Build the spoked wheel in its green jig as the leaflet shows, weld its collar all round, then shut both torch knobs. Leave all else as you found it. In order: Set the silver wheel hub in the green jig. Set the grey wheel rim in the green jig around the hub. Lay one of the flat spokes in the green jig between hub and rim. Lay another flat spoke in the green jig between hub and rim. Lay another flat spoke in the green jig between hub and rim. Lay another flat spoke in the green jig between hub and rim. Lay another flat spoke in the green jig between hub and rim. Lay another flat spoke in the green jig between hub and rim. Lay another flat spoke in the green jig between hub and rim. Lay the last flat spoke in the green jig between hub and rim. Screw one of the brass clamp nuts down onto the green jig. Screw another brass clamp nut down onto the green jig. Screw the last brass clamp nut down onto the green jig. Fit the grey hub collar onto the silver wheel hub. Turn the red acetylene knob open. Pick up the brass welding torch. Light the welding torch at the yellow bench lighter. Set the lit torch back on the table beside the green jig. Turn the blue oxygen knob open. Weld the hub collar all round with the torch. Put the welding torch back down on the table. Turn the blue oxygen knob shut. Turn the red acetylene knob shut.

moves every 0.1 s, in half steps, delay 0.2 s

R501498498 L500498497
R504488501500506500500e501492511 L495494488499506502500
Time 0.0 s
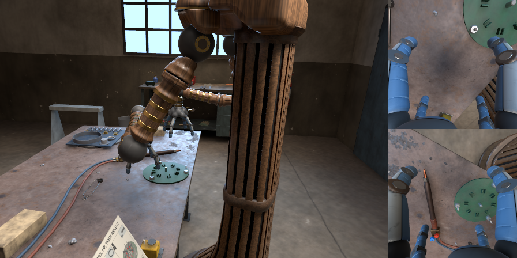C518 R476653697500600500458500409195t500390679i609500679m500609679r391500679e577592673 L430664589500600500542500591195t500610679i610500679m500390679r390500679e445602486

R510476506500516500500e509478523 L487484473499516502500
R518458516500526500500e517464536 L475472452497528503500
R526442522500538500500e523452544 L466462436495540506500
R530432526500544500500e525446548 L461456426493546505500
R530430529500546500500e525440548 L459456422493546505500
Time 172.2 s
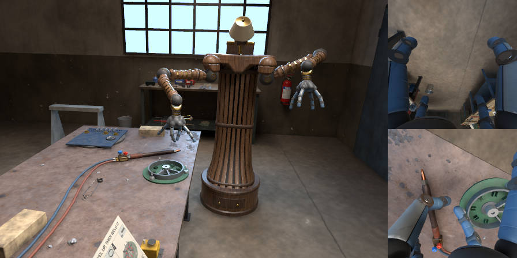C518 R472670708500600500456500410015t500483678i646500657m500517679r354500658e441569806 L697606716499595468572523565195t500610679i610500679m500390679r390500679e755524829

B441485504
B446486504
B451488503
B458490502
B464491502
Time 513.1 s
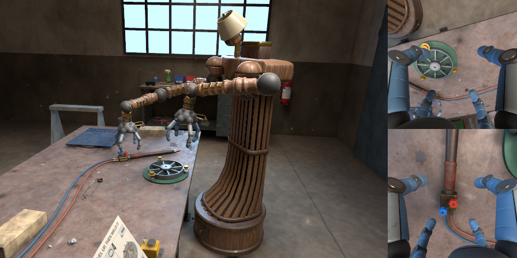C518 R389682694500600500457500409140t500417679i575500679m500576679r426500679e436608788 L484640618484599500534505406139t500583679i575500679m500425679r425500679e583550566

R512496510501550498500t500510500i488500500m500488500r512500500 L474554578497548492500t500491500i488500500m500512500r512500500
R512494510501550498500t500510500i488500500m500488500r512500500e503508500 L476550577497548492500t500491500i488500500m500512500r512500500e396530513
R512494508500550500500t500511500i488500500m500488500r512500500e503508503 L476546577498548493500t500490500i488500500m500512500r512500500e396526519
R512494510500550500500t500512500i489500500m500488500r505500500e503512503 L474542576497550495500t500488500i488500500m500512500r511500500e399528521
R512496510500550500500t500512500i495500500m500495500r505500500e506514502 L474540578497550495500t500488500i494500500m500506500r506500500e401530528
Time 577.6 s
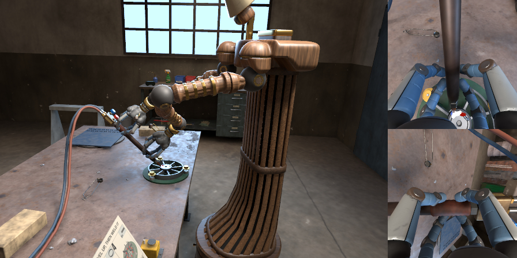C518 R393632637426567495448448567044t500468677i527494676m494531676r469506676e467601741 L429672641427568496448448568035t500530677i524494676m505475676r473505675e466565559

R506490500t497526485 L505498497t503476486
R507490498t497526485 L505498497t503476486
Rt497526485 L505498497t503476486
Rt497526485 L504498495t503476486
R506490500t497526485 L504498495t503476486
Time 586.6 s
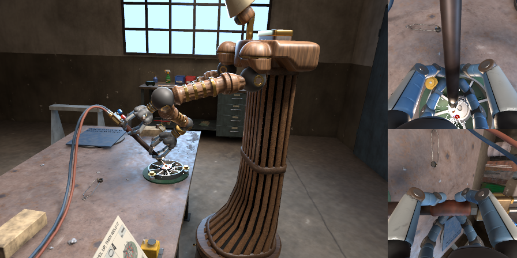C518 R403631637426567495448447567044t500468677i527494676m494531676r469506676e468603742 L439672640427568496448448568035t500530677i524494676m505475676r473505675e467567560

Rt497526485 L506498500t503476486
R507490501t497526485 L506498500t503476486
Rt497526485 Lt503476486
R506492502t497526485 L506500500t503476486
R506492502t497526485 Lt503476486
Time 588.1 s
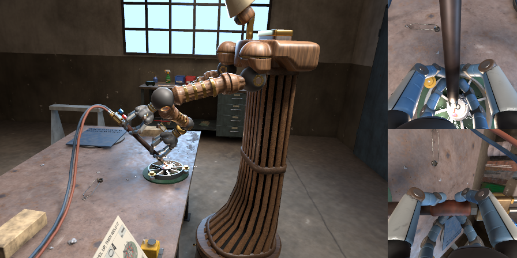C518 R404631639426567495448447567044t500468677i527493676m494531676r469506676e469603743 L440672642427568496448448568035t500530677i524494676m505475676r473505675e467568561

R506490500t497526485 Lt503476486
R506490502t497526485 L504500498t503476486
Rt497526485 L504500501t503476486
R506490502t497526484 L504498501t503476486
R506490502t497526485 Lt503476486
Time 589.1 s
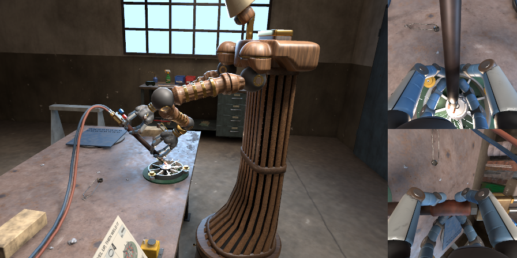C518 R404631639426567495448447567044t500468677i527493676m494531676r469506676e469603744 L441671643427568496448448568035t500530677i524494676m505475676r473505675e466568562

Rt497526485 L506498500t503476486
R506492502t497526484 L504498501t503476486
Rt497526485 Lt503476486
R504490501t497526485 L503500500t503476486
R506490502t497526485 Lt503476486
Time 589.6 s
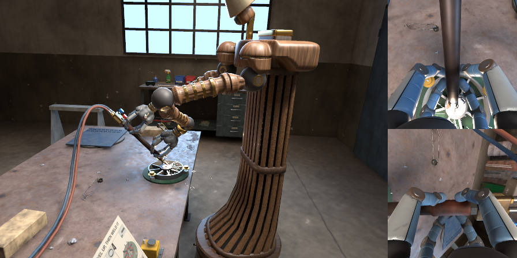C518 R405631640426567495448447567044t500468677i527493676m494531676r469506676e470603745 L441671644427568496448448568035t500530677i524494676m505475676r473505675e466569563

Rt497526485 L503498500t503476486
Rt497526485 L504498501t503476486
R506492502t497526485 Lt503476486
Rt497526485 Lt503476486
R504490501t497526485 L503500500t503476486
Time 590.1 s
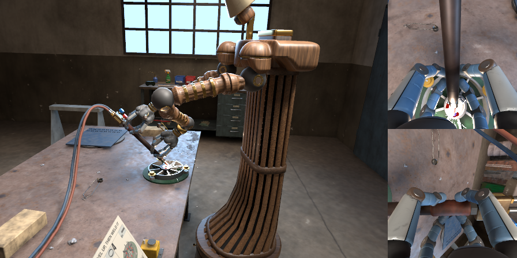C518 R405631641426567495448447567043t500468677i527493676m494531676r469506676e470603745 L441671644427568496448448568035t500530677i524494676m505475676r473505675e466569563

R503490503t497526485 Lt503476486
R505490504t497526485 L504498501t503476486
Rt497526485 L504498501t503476486
R506490502t497526485 Lt503476486
Rt497526485 L503500500t503476486
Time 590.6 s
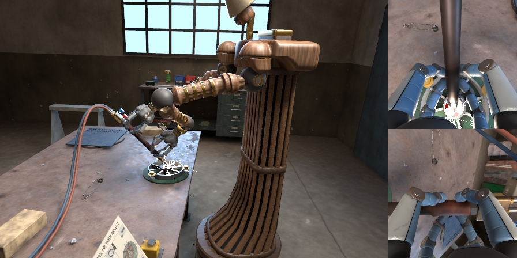C518 R405631641426567495448447567044t500468677i527493676m494531676r469506676e471603746 L441671645427568496448448568035t500530677i524494676m505475676r473505675e466569564

R503492503t497526485 L504500501t503476486
Rt497526484 L504498501t503476486
R505490504t497526485 L504498501t503476486
Rt497526485e496492502 Lt503476486
Rt497526485 L504500501t503476486
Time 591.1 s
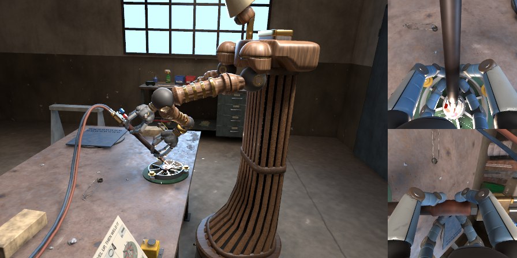C518 R405631642426567495448447567044t500468677i527493676m494531676r469506676e471603747 L441671646427568496448448568035t500530677i524494676m505475676r473505675e466569564

R504490501t497526485 Lt503476486
Rt497526485 L503498500t503476486
R505490504t497526485 L503498503t503476486
Rt497526485 Lt503476486
Rt497526485 Lt503476486
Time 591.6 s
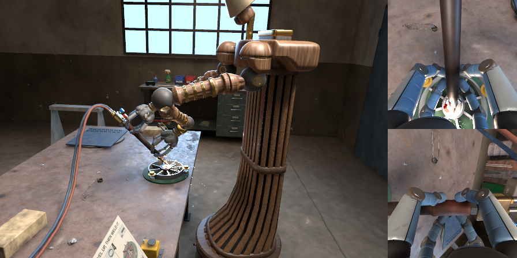C518 R405631643426567495448447567044t500468677i527493676m494531676r469506676e471603747 L441671646427568496448448568035t500530677i524494676m505475676r473505675e466569565

R504490501t497526485 L503498500t503476486
R503492503t497526485 Lt503476486
Rt497526485 L504500501t503476486
R506490502t497526485 L503500503t503476486
R505490504t497526485 Lt503476486
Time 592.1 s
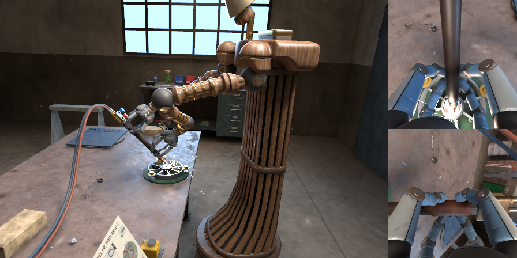C518 R405631643426567495448447567044t500468677i527493676m494531676r469506676e471603748 L441671647427568496448448568035t500530677i524494676m505475676r473505675e466569565

Rt497526485 L503498500t503476486
R504490501t497526485 L503498500t503476486
R504490501t497526485 L503498500t503476486
R503490503t497526485 L503498500t503476486
Rt497526485 L503498500t503476486
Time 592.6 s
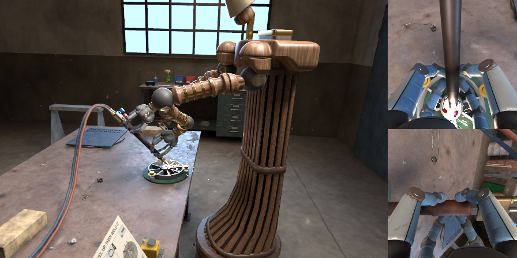C518 R404631644426567495448447567044t500468677i527493676m494531676r469506676e472603749 L441672648427568496448448568035t500530677i524494676m505475676r473505675e466570566

R503490503t497526485 L502498501t503476486
Rt497526485 Lt503476486
R503490503t497526485 L503500500t503476486
Rt497526485 L503500500t503476486
R504490501t497526485 Lt503476486
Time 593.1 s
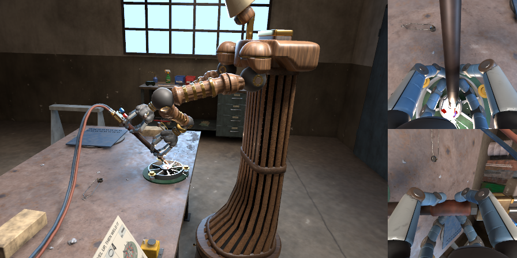C518 R404631645426567495448447567044t500468677i527493676m494531676r469506676e472603749 L440671648427568496448448568035t500530677i524494676m505475676r473505675e466570566

R504490501t497526485 L503498500t503476486
R504490501t497526485 Lt503476486
R504490501t497526485 L501500498t503476486
R503490503t497526485 L501500498t503476486
Rt497526485e496492502 L503498500t503476486
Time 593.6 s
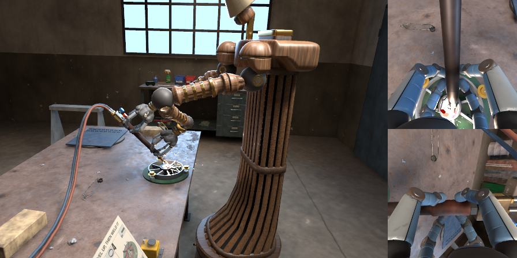C518 R404631645426567495448447567044t500468677i527493676m494531676r469506676e472603750 L440671649427568496448448568035t500530677i524494676m505475676r473505675e466570567

R504490501t497526485 L503498500t503476486
R504490501t497526485 L501500498t503476486
Rt497526485 L501500498t503476486
R502490501t497526485 L503498500t503476486
Rt497526485 L503498500t503476486
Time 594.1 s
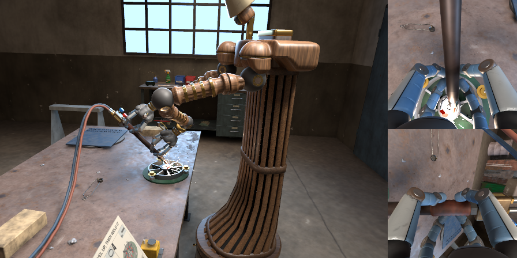C518 R403631646426567495448447567044t500468677i527493676m494531676r469506676e472602750 L440672649427568496448448568035t500530677i524494676m505475676r473505675e466570567

R503490503t497526485 L501500498t503476486
Rt497526485 L501500498t503476486
R504490501t497526485 L503498500t503476486
R503490503t497526485 L503498500t503476486
Rt497526485 L501498498t503476486
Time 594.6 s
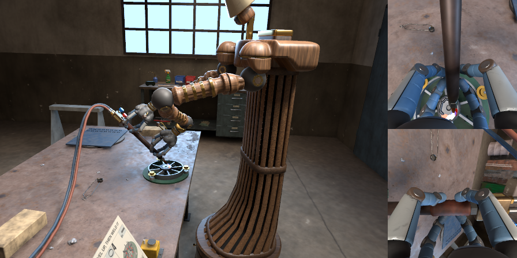C518 R403631646426567495448447567044t500468677i527493676m494531676r469506676e472602751 L439672650427568496448448568035t500530677i524494676m505475676r473505675e466570568

R502490501t497526485 L501498498t503476486
Rt497526485 L500498500t503476486
R503490503t497526485 Lt503476486
R503490503t497526485 Lt503476486
Rt497526485 L503498500t503476486
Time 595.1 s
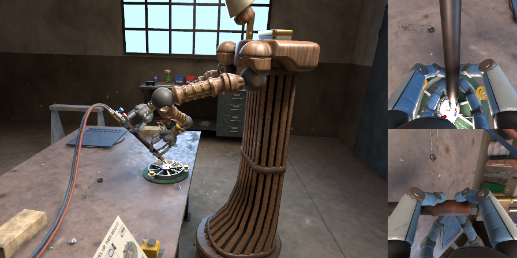C518 R402631647426567495448447567044t500468677i527493676m494531676r469506676e473602751 L438672650427568496448448568035t500530677i524494676m505475676r473505675e466570568

R503490503t497526485 Lt503476486
Rt497526485 L501500498t503476486
Rt497526485 Lt503476486
R503490500t497526485 Lt503476486
Rt497526484 Lt503476486
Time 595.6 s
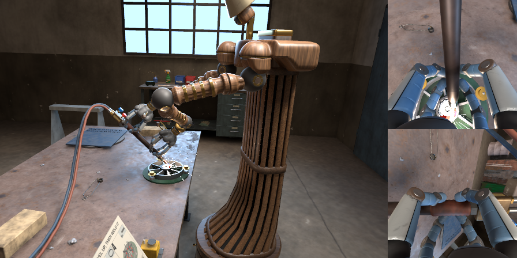C518 R402631647426567495448447567044t500468677i527493676m494531676r469506676e473602751 L438672651427568496448448568035t500530677i524494676m505475676r473505675e466570568

Rt497526485 Lt503476486
Rt497526485 L504498498t503476486
Rt497526485 Lt503476486
R504490501t497526485 Lt503476486
Rt497526485 L501498498t503476486
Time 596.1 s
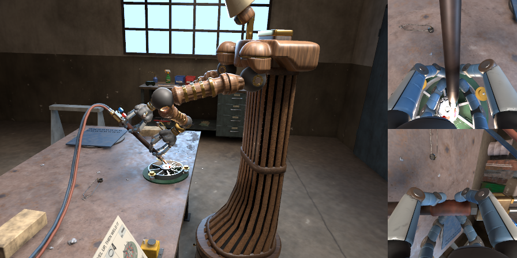C518 R402631647426567495448447567044t500468677i527493676m494531676r469506676e473602751 L438672651427568496448448568035t500530677i524494676m505475676r473505675e466570568

R502490501t497526485 Lt503476486
Rt497526485 L501498498t503476486
R503490503t497526485 L501498498t503476486
R503490503t497526485 L501498498t503476486
R502490501t497526485 L501498498t503476486
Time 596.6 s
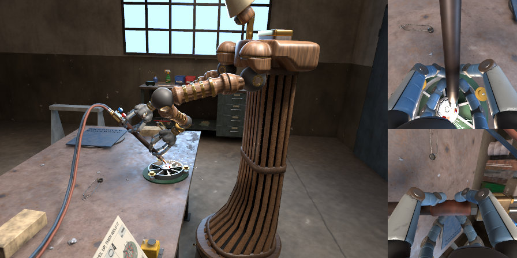C518 R401631647426567495448447567044t500468677i527493676m494531676r469506676e473602751 L438672651427568496448448568035t500530677i524494676m505475676r473505675e466570568

Rt497526485 L500498500t503476486
R502490501t497526485 Lt503476486
Rt497526485 L501498498t503476486
R502490501t497526485 L501498498t503476486
Rt497526485e494492500 L500498497t503476486
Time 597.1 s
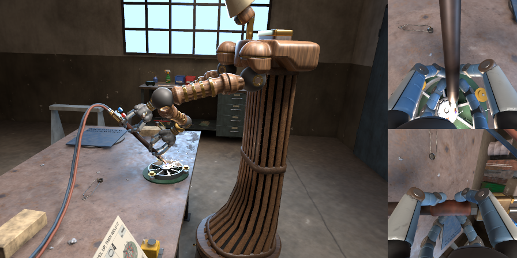C518 R401631648426567495448447567044t500468677i527493676m494531676r469506676e473602752 L437672651427568496448448568035t500530677i524494676m505475676r473505675e466570569

R502490501t497526485 L501498498t503476486
Rt497526485 L501498498t503476486
R502490501t497526485 L501498498t503476486
Rt497526485 L501498498t503476486
R502490501t497526485 L500498500t503476486
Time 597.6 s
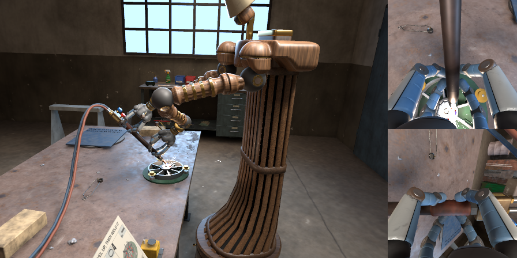C518 R400632648426567495448447567044t500468677i527493676m494531676r469506676e473602752 L437672652427568496448448568035t500530677i524494676m505475676r473505675e466570569

Rt497526485 Lt503476486
R502490501t497526485 L501498498t503476486
Rt497526485 L500498497t503476486
R503488500t497526485 Lt503476486
R503488500t497526485 L501498498t503476486
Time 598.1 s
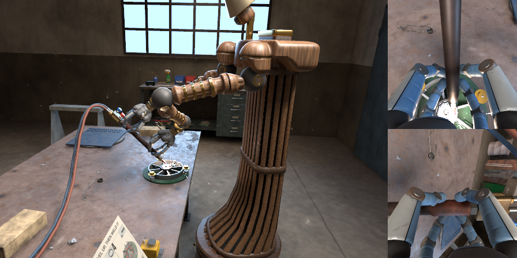C518 R400632648426567495448447567044t500468677i527493676m494531676r469506676e473601752 L436672652427568496448448568035t500530677i524494676m505475676r473505675e466569569

R502490501t497526485 L501498498t503476486
R502490501t497526485 L501498498t503476486
Rt497526485 L501498498t503476486
R503490500t497526485 L500498497t503476486
R502490501t497526485 Lt503476486
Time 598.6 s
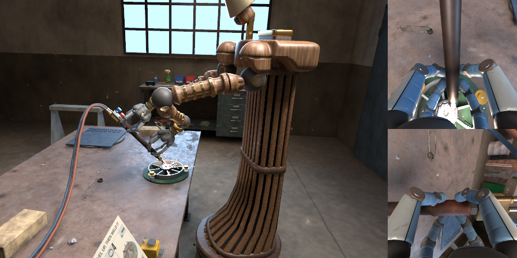C518 R399632648426567495448447567044t500468677i527493676m494531676r469506676e473601752 L435672652427568496448448568035t500530677i524494676m505475676r473505675e465569569

R502490501t497526485 L500498497t503476486
Rt497526485 Lt503476486
R503490500t497526485 L501498498t503476486
R501490498t497526485 L500498497t503476486
Rt497526485 L500498497t503476486
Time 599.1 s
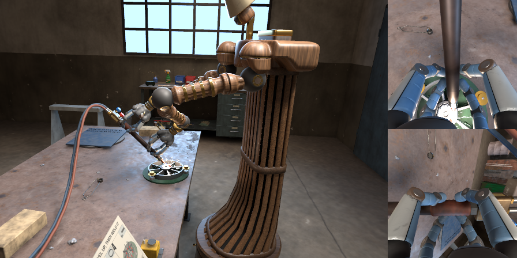C518 R398632648426567495448448567044t500468677i527493676m494531676r469506676e473601752 L435672652427568496448449568035t500530677i524494676m505475676r473505675e465569569

R502488501t497526485 L500498497t503476486
R502488501t497526485 Lt503476486
R502490501t497526485 L500498497t503476486
Rt497526485 Lt503476486
R500490500t497526485 L500498497t503476486
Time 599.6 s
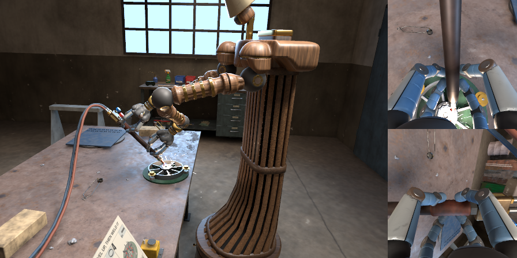C518 R398631648426567495448447567044t500468677i527493676m494531676r469506676e472601752 L434672652427568496448448568035t500530677i524494676m505475676r473505675e465569569

Rt497526485 Lt503476486
Rt497526485 L500498497t503476486
R503488500t497526485 Lt503476486
R501488498t497526485e493490499 Lt503476486
Rt497526485e493490499 L501498496t503476486
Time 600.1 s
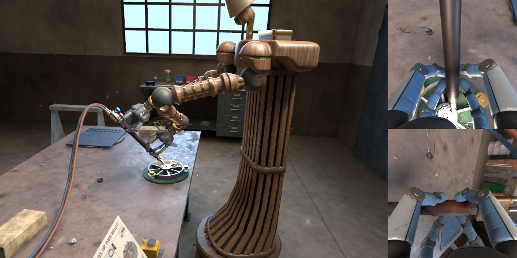C518 R397632648426567495448447567044t500468677i527493676m494531676r469506676e472601752 L433672652427568496448448568035t500530677i524494676m505475676r473505675e465569569

R503490500t500523488i472507482m506470482r530494482 L501498496t503476486
R503490500 L500498497t503476486
R501490498 Lt503476486
Ri475510485m510473484r529491483 L500496497t503476486
R504492498 L498496496t503476486
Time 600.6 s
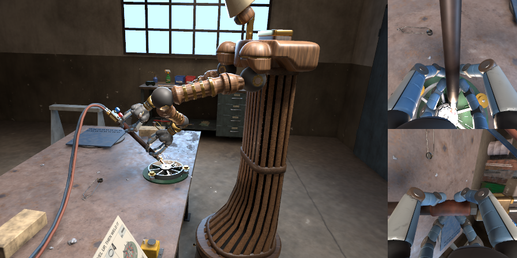C518 R396631648426567495448447567042t500468677i525491674m491529675r470508675e472600751 L433672652427568496448449568035t500530677i524494676m505475676r473505675e465569568

Rt500524488i477512486m512474485r528490484 Lt503476486
R504492498 L498496496t503476486
Lt503476486
R504492498t500524487i477513486m513474485r528488484 L498496496t503476486
Lt503476486
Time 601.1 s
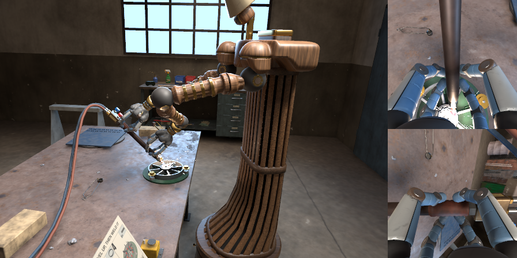C518 R395631648426567495448448567041t500468677i524490674m491528675r470508675e471600751 L432672651427568496448449568035t500530677i524494676m504475676r473505675e465569568

R504492498 L498496496t503476486
Ri477514486m514474485r528487484 Lt503476486
R504494498 L500496494t503476486
R504494498 Lt503476486
R504492498i477515486m515474485r528486484 L498496496t503476486
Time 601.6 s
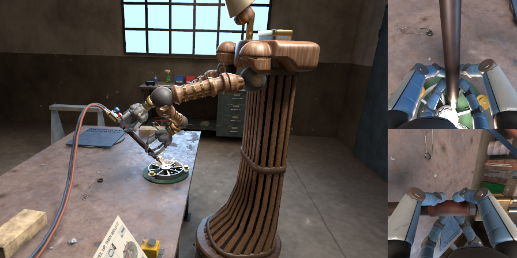C518 R395631648426567495448448567041t500468677i524490674m491528675r470508675e471600751 L431672651427568496448448568035t500530677i524494676m504475676r473505675e465569568

Lt503476486
R506484500 L498488496t503476486
R506466500i477517486m516474485r528485483 L501470496t503476486
R507452501e486476498 L504454498t503476486
R512450505503498497500r528484483e485470503 L510450504501498498500t503476486
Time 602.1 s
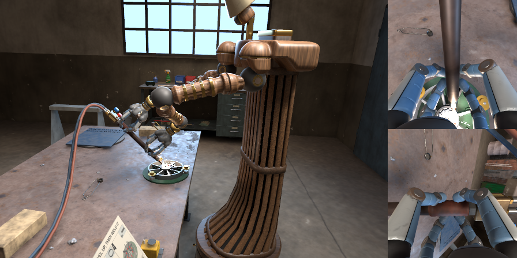C518 R394631647426567495448448567041t500468677i524490674m491528675r470508675e471600750 L431671651427568496448448568035t500530677i524494676m504475676r473505675e465568567

R519462511504496493500e491476511 L522458514502496494500t503476486
R527484521504494490500e504488522 L536474529502492489500t503476486
R535506530505492485500t499524486i477518486m517475485r528483483e513496527 L550488540503490484500t503476486
R541520533504490483500e519502533 L556498546504490483500t503476486
R543524532506490481500e521504531 L559502545503490481500t503476486
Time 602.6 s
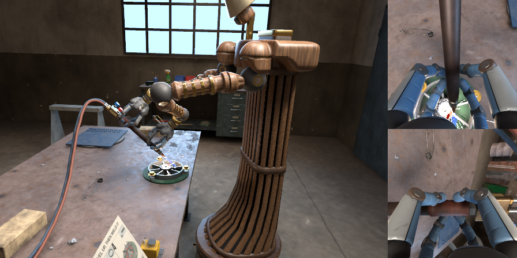C518 R398623650431572494443450565041t500468677i524490674m491528675r470508675e471596755 L437662656432573495443451566035t500530677i524494676m504475676r473505675e464564570

R546526532506490481500t499524486i477519486m518474485r528481483e523504531 L560504544503490481500t503476486
R549526529503490481500e523504531 L561504542504488483500t503476486
R550530530504490480500e523504531 L563506544504488483500t503476486
R550530530506490481500e523504528 L561506545503490481500t503476486
R553530530506490481500t499525486i477520486m519474485r529480483e526504528 L561506545504490483500t503476486
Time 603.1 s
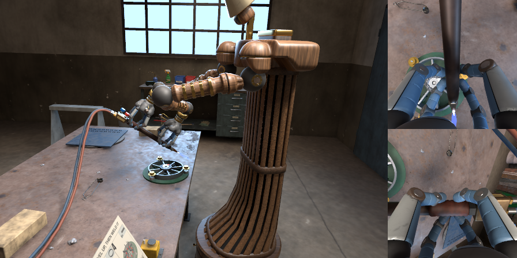C518 R408632658443581490431459559041t500468677i525491674m491528675r470508675e477598762 L452663667444583492431459560035t500530677i524494676m505475676r473505675e465569579

R546522524503492484500e520502523 L552504535503490487500t503476486
R528508511e508498509 L527500515501494493500t503476486
R511496502503498497500e497496500 L509498502t503476486
R505492497t499525486i477521485m520474484r529478482e494494498 Lt503476486
Re496494499 Lt503476486
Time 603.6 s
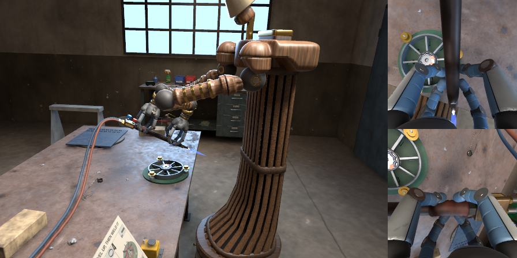C518 R419640665455588489423467554041t500468677i525491674m491529675r470508675e483600768 L466665677456589490422468555035t500530677i524494676m505475676r473505675e466576588

Lt503476486
Lt503476486
Rt499525485i477522485m521474484r528477482 Lt503476486
Rt499525485 Lt503476486
Rt499525485m522474484 Lt503476486
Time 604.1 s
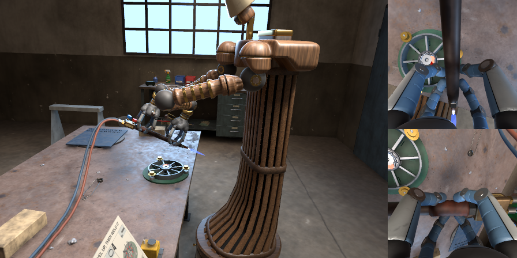C518 R419640664455589489422467554041t500468677i525491674m491529675r470508675e483599768 L466666677457590490422468555035t500530677i524494676m505475676r473505675e466576588

R510496501503498497500t499525485r528476482 L506498500501498498500t503476486
R522504508502496494500t499525485i477523485 L519500511502496494500t503476486
R526508512502494491500t499525485 L525502517502494494500t503476486
R520500507t499525485m523474484r528475482 L518500510t503476486
Rt499525485 L507496501501496498500t503476486
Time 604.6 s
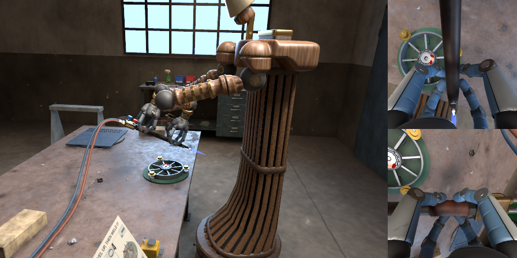C518 R420642665457590489421468553041t500468677i525491674m491529675r470508675e484600769 L468666678459591491422470554035t500530677i524494676m505475676r473505675e466577589

Rt499525485 Lt503476486
R505492497t499525485i477524485 Lt503476486
Rt498525485m524474484r528474482 Lt503476486
Rt498525485 L501498498t503476486
Rt498525485 Lt503476486
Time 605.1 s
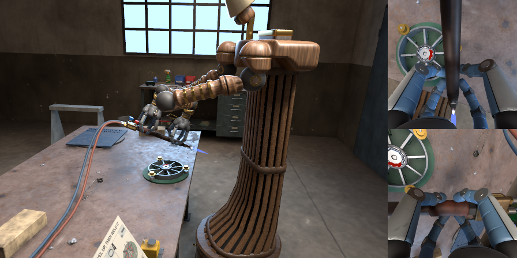C518 R422643666459591489420470552041t500468677i525491674m491529675r470507675e485600769 L470666680460591490420471553035t500530677i524494676m505475676r473505675e467578590

Rt498525485 Lt503476486
Rt498525485i477525485m525474484 Lt503476486
Rt498526485 Lt503476486
Rt498526485 Lt503476486
R500498506t498526485 L497500503501498498500t503476486
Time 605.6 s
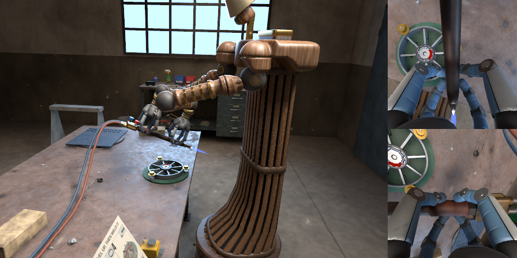C518 R422643666459590489420470552041t500468677i525492674m491529675r470508675e485600770 L470666680460591490420471553035t500530677i524494676m505475676r473505675e467578591

R487512518502496494500t498526485i477526485e501492508 L487508521502496494500t503476486
R474528533505494488500t498526485m526474483e501488511 L474516539504494490500t503476486
R461544548506494484500t498526485e502488513 L464522556505494485500t503476486
R454552556507494482500t498526485e501488508 L458526567506492484500t503476486
R455554559507492482500t498526485e496488505 L458528567509492484500t503476486
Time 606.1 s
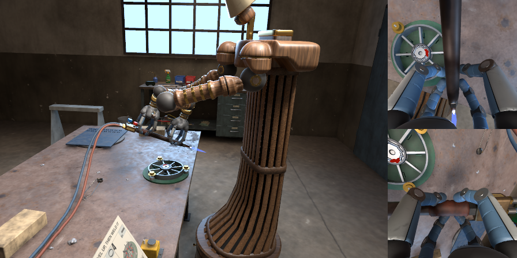C518 R417649671464593490418473550041t500468677i525492674m491529675r470508675e486599772 L466669686466594491418475551035t500530677i524494676m505475676r473505675e468580595

R456554557507492482500t498526485m527474483e492488501 L458528567509492484500t503476486
R459554557507494482500t498526485e488488495 L461528567509492484500t503476486
R462558557507494482500t498526485m527473483e485490490 L461532567509492484500t503476486
R466566558509492481500t498526485e480496483 L465538565509494484500t503476486
R474580552510494479500t500522488i475508484m508472483r529492483e477504472 L473548559507494482500t503476486
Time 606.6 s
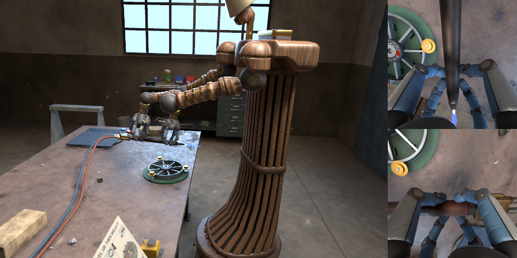C518 R406665686479597493412484545041t500468677i525492674m492529675r470508675e486598772 L456677704481598494412486546035t500530677i524494676m505475676r473505675e471584607

R486594541510494479500e476512461 L485560548509494481500t503476486
R498594530507494482500e479518458 L495566533510494485500t503476486
R505574515506496490500e485518466 L501558517508496491500t503476486
R506550505505498494500e490516472 L502546504504496495500t503476486
R506532502e491512479 L503534500t503476486
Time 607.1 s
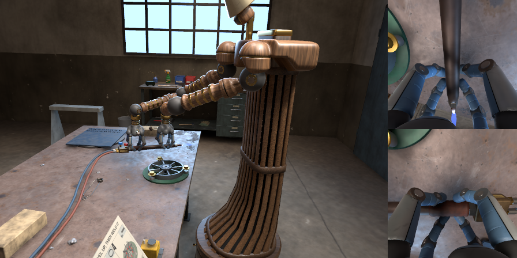C518 R400691699498600498409499541041t500468677i524491674m490529675r470509675e482601765 L451693720499600499409500542035t500530677i524494676m505475676r473505675e480592624

R504522501e493508483 L503526497503498500500t503476486
R504516501e492506485 L501518496t503476486
R504510498501498498500e492502485 L500512497t503476486
Re491500489 Lt503476486
L501498496t503476486
